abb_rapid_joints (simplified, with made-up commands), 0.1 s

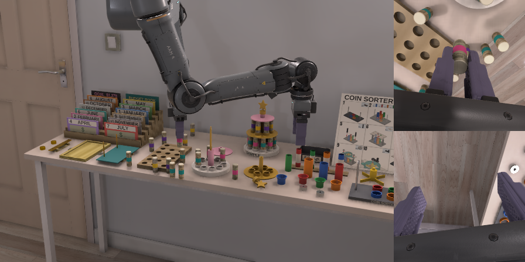R joints 13 -4 -21 89 6 -103 16, 483 -87 287, 0 0 -100, 0 100 0, 94. L joints -17 64 -65 120 -10 -56 -80, 62 275 155, 0 3 -100, 22 -97 -3, 19. Torso joints 786. Base. Camera 309 -1626 824, -9 94 -32, 100 9 -1
T_ROB_R: MoveAbsJ [13.4,-3.8,-21.3,88.7,6.3,-102.6,15.5], v10, fine, tool0;
T_ROB_R: g_MoveTo 94.0;
T_ROB_L: MoveAbsJ [-16.8,63.8,-65.4,119.7,-9.5,-56.2,-80.1], v10, fine, tool0;
T_ROB_L: g_MoveTo 19.1;
Set_torso [785.9];
Set_base [0.0,0.0,0.0];

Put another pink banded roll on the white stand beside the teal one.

T_ROB_L: MoveAbsJ [-13.1,62.1,-64.6,119.3,-17.0,-57.7,-83.9], v200, fine, tool0;
T_ROB_L: g_MoveTo 17.1;
